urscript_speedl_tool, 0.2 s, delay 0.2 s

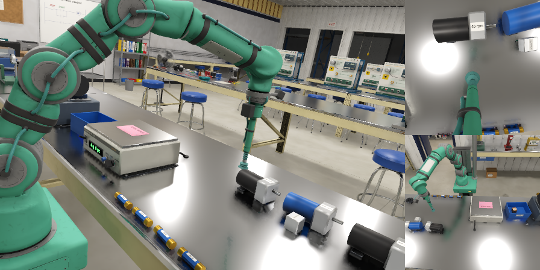R 170 331 834, -1 100 0, 69 1 -73, 40. Camera 459, 4 28 96, 99 -13 0

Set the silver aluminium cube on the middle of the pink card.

speedl(in_tool([0.050, 0.227, 0.019, 0.00, 0.00, 0.00]), a=5)
rq_move(0)
